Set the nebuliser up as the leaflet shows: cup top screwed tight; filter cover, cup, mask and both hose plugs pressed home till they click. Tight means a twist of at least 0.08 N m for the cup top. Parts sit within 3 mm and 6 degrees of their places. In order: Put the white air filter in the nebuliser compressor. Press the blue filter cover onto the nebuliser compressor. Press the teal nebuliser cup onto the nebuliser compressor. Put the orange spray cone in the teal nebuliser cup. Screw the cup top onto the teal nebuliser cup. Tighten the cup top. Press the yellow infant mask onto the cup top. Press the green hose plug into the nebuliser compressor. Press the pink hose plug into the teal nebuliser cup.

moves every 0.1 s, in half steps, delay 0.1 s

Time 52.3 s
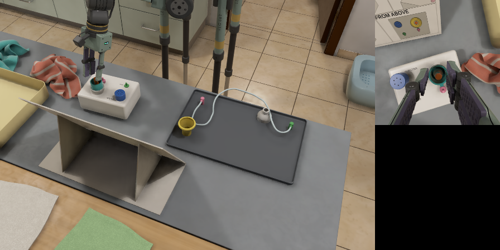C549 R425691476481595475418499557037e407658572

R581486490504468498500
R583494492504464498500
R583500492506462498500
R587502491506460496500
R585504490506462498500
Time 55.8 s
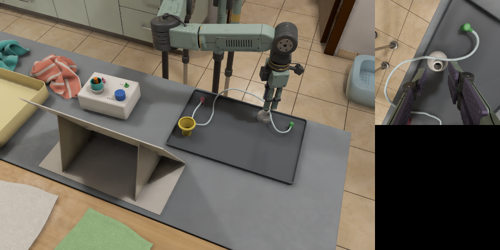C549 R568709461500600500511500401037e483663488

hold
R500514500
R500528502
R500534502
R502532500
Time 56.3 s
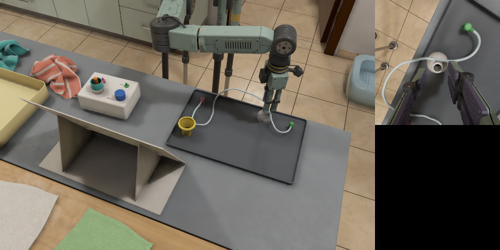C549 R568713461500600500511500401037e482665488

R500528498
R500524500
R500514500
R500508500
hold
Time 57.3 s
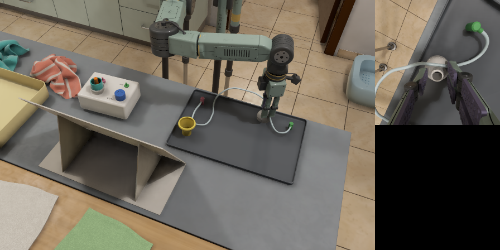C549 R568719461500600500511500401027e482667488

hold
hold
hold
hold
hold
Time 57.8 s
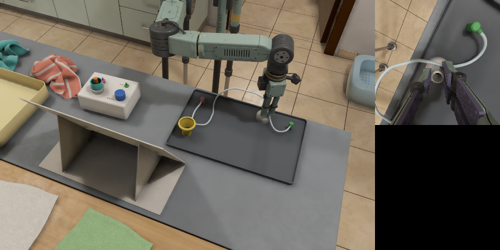C549 R568719461500600500511500401021e482667488

hold
hold
hold
hold
hold
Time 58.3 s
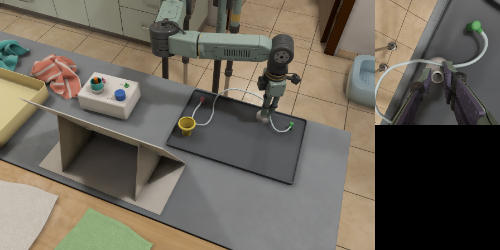C549 R568719461500600500511500401021e482667488

R478488497
R452476495500498500500
R424468500500494500500e433494514
R407468507500490500500e419498520
R399468509500484502500
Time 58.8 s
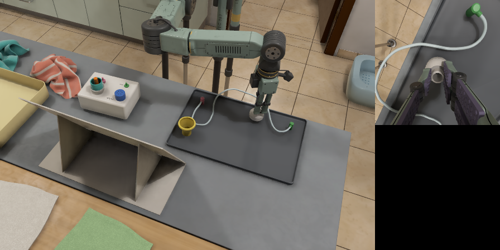C549 R556714461501600499514499401021e469666491

R395468510502478502500e410472539
R395470512502476502500e411464547
R395470512502474502500e415476550
R397472511502474500500
R395472512502474500500
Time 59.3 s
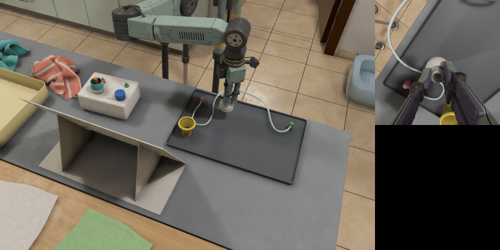C549 R529705464500600499534499406021e446661503

R397472513502476502500e429476562
R395472512500474502500e432472569
R395472512500474502500
R395474512502474502500e440490569
R397474513502476502500e448478573
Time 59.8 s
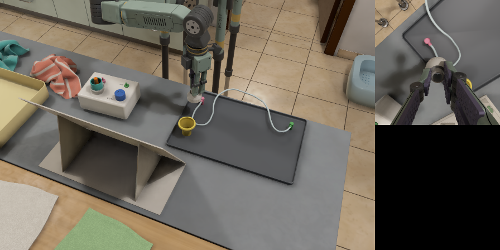C549 R501698467501600499555499416021e428658520

R397472513500476502500e452488570
R393474514500474500500e456490572
R395476512502474500500e464484572
R397476513502476502500e469492564
R395474512500476502500e475490565
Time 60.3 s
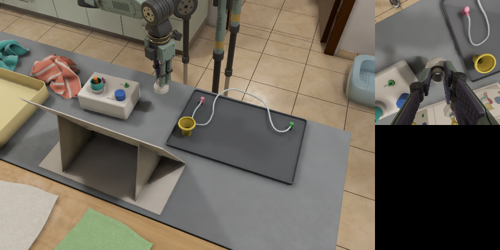C549 R473691471501600500573499432021e416655539

R397478513500474502500e479486565
R395476514500474502500e481494559
R393478514500474500500e485490555
R395480512500474500500e491484554
R395482512500476502500e492492544
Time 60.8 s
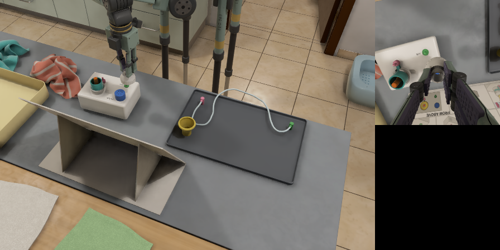C549 R446685475501600500587499450021e412652555

R399486513500478502500
R413494511500482502500
R435504509502488502500
R466510504e499498512
R488512501500498502500e501492510
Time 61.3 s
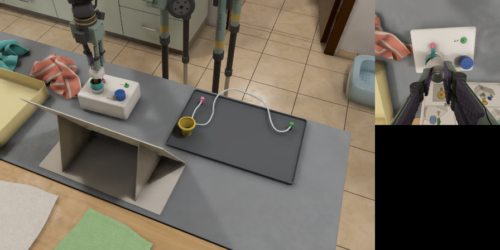C549 R424683478501600500594499465021e410654561

R500506500e502492506
hold
hold
hold
R500522500
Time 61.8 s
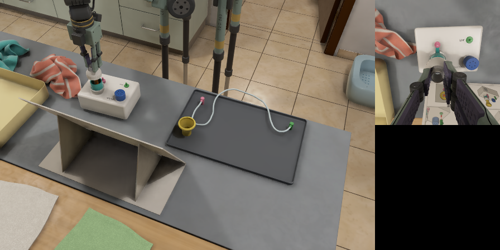C549 R423684478500600500594500465021e410653562

R500540500
R500536500
R500518500
R500508500
R500506500
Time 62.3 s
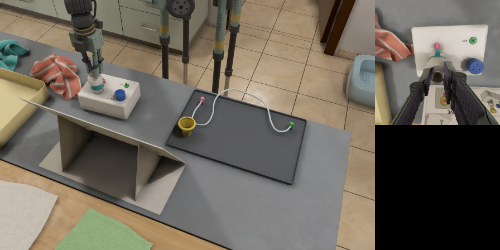C549 R423691478500600500594500465021e409656563

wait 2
R500500500
hold
R500502500
R500506500
R500510500500508500500
R500508498500544500500
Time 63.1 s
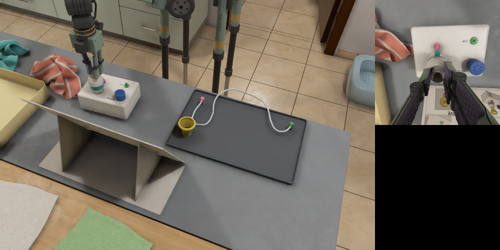C549 R423692478500600500594500465021e408657563

R502504498500582500500
R502502498500602500500
R502502498500606500500
R502502498500606500500
R502502496498606500500e516462509
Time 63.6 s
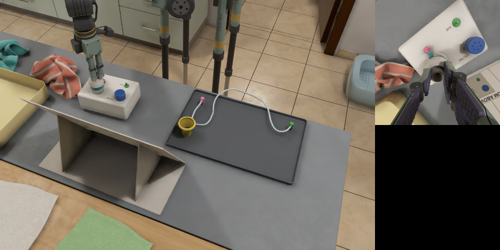C549 R424693477500600500541500409020e411650564

R500502496498604500500e508480504
R500502496500606500500e502496500
R500502496500606500500e502496498
R498502496498608500500e498504498
R498502498498608500500
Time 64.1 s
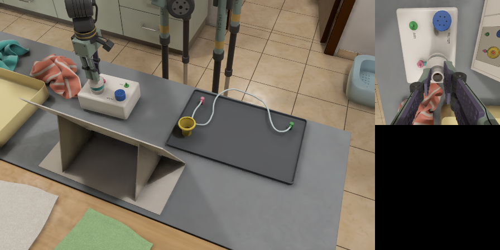C549 R424693476500600500449500414020e412647564

R498502498498606500500e498506498
R498502498500606500500
R496502498500606500500e498504498
R496502498500604500500e498504500
R496502500500606500500
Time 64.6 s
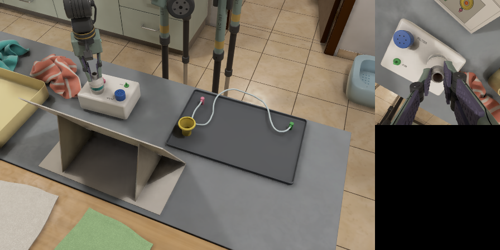C549 R423693476500600500400500494020e412647564

R498502500500606500500e500500502
R498502500500606502500e498502502
R498502500500608500500e498504502
R498502502500604500500e500502504
R498502502500604500500e496510502
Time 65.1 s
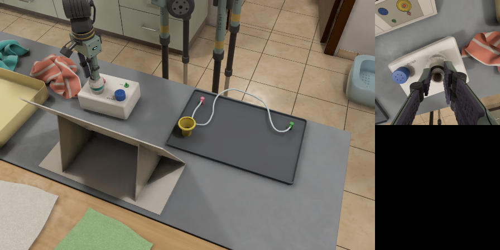C549 R422693476500600500439500580020e412647565

R498502502500604500500e496508504
R498502502500608500500e500498504
R500502502500606500500e500500504
R500502502500606500500
R500502502500598500500e504490506
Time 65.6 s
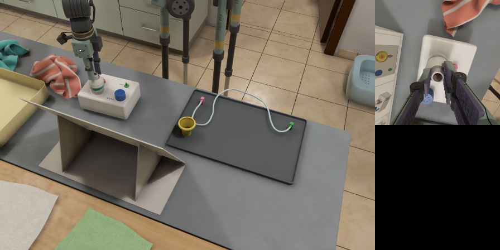C549 R422694477500600500531500595020e412647565

R500502502500564500500e500500504
hold
hold
hold
hold
R500500500500500500512
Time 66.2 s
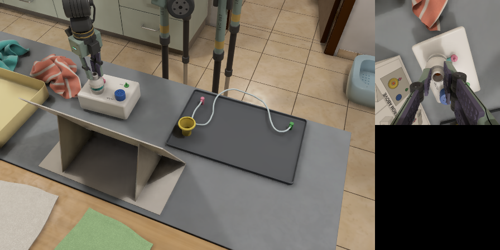C549 R422694477500600500564499577020e412647566

hold
hold
R500500500
hold
R502500496
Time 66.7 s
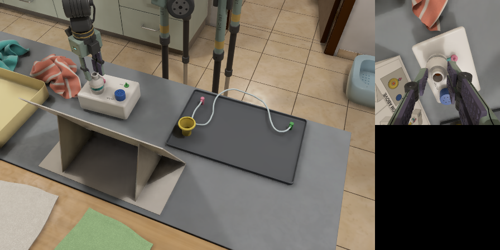C549 R422694477500600500564500577033e412647566

R506500494500494500500
R504500496500458500500
R502500500500420500500
R500500500500402500500
R500500500500398502500
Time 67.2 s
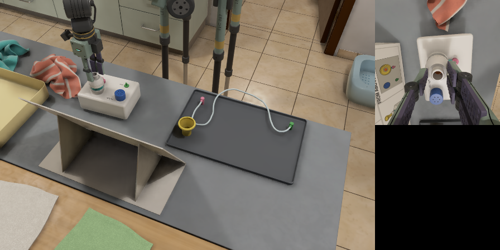C549 R423694477500600500521500598033e411650564

R500500498500398500500
R502500500500400500500e489534489
R500502500500398500500e492524494
R500502500500396500500e500500500
R500500500500398500500
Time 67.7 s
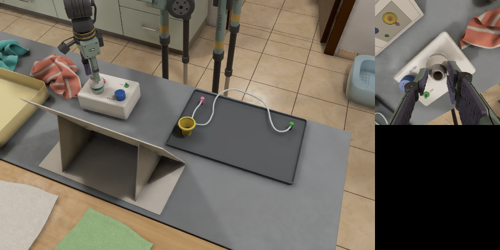C549 R423694477500600500434500575033e409656563

R500498502500400500500e500498502
R500500500500398500500e502494502
R500500500500406500500
R500500500500440500500
R500500500500476500500
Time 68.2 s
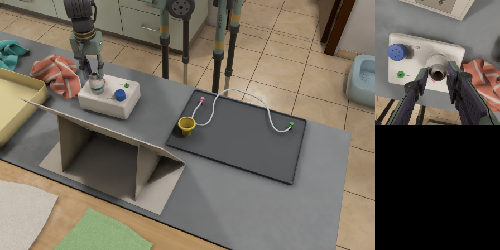C549 R423694477500600500400500504033e409657562

hold
R500500500500500500467
hold
hold
hold
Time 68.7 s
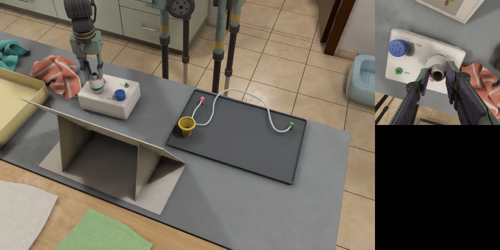C549 R423694477500600500400500502022e408657562

hold
hold
hold
hold
R500500500500506500500
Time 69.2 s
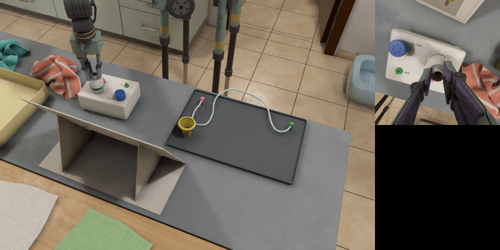C549 R423694477500600500400500502020e409657562

R500500500500538500500
R500500500500572500500
R500502500500590500500
R500502500500592500500
R500502500500590500500
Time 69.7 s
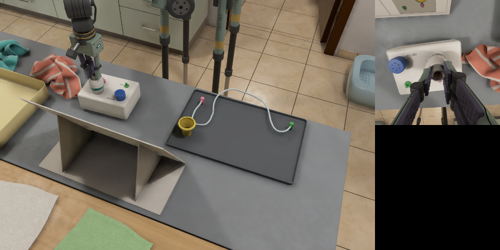C549 R423694477500600500419500558020e410652564

R500502500500590500500
R500502500500592500500
R500502500500592500500e504490502
R500502500500594500500e498504500
R500502500500588500500
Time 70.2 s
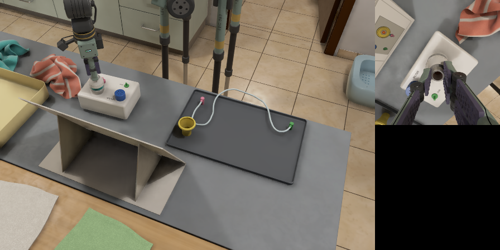C549 R423694477500600500488500599021e412647565

R502502500500554500500
R500502500500522500500
hold
hold
R500500500500500500517
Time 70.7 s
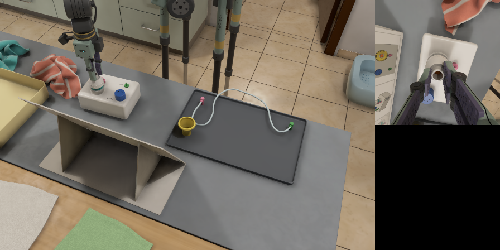C549 R423694477500600500512500599020e412646565

hold
hold
hold
hold
hold
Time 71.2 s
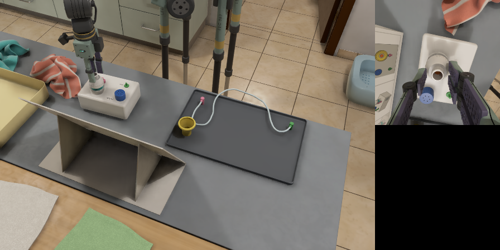C549 R423694477500600500512500599037e412646565

hold
hold
R500500500500500500463
hold
hold
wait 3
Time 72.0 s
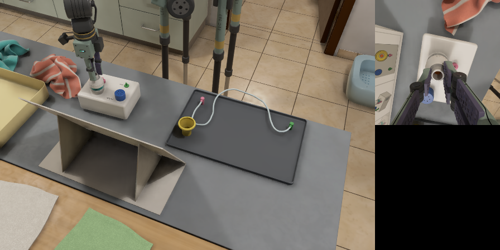C549 R423694477500600500512500599020e412646565

hold
hold
R500500500500526500500e496510498
R500500500500568500500e494512498
R500500500500602500500
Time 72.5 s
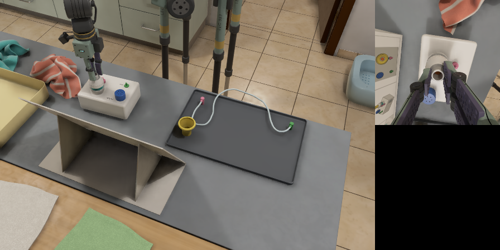C549 R423694477500600500533500594021e412647565

R502500500500614500500e502494502
R498500500500592500500e498506500
R500502498498546498500
hold
hold
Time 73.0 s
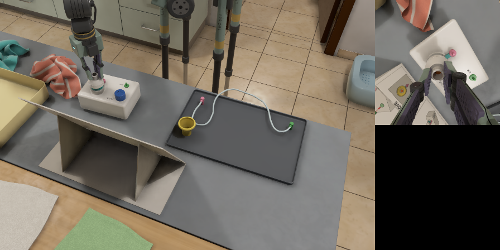C549 R423694477500600500581500559020e412647565

R500500500500502500517
hold
hold
hold
hold
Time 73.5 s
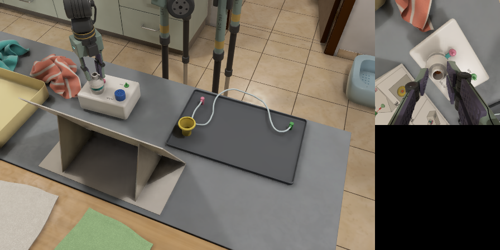C549 R423694477500600500581500558037e412647565

hold
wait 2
R502482498500498500537
R508468496502496500500
R522470491502486502500
R535484486504478504500
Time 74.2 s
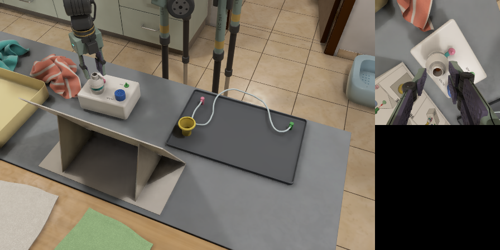C549 R424690476500600501580499560037e413644563

R543496484506470506500
R545500482508464508500
R547502480508462508500
R547504480506462506500
R547504482506464506500
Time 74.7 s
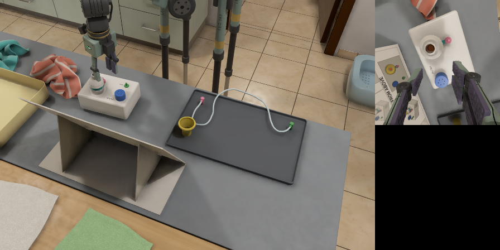C549 R436689472493600505558500581058e416643553

R545504482504464508500
R545506482503462510500
R547508482503462510500
R547508480504462508500e512504463
R545508480502464508500e512506465
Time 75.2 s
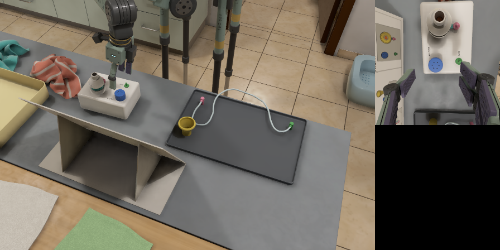C549 R448690467483598505528500596074e420642544

R545508480501464510500
R545508482501464510500
R547508482499462510500
R545510482500462508500
R545510480498462508500
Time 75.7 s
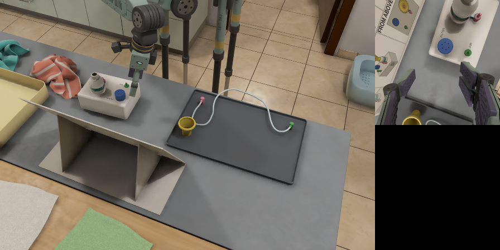C549 R460693462474596498493500600074e425642535

R545510480497464510500
R545510480497464510500
R545510480497464510500e513508473
R547512480496462508500e504530468
R547512480496462508500e502536466
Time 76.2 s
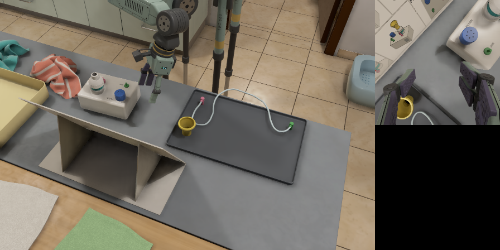C549 R472695457468594487460499592074e428644528

R545512482496464508500e507520474
R545510480494464508500e511510481
R545512480494462508500
R545514480494462506500
R545516482492462506500
